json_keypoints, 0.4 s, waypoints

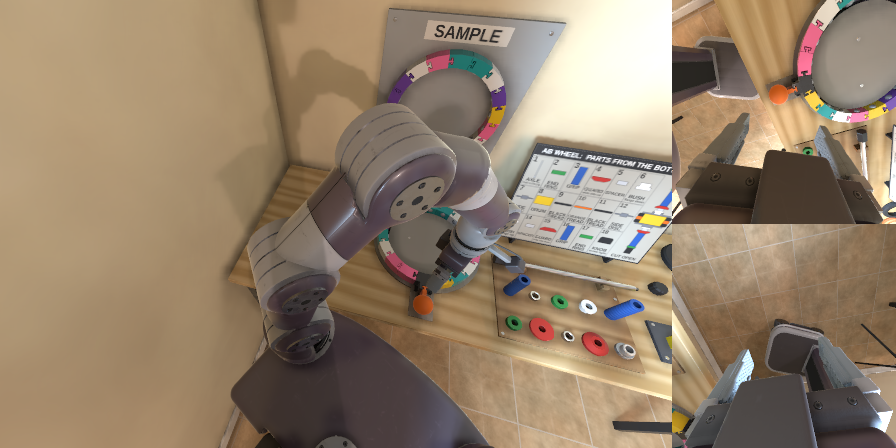R 197 -383 835, 0 0 -100, -90 -43 0, 94. L 366 24 939, 1 0 -100, 100 -10 1, 94. Base. Head 40 54. Camera -3 45 1497, 45 38 -81, 64 -77 0
{"right": {"points": [196.9, -383.5, 955.2, 248.9, -359.0, 835.4, 145.8, -407.6, 835.0]}, "left": {"points": [365.5, 24.2, 1058.5, 423.0, 18.2, 939.0, 309.7, 29.5, 938.1]}, "base": [0.0, 0.0, 0.000], "head": [0.698, 0.943]}

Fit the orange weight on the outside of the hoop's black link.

{"done": true}
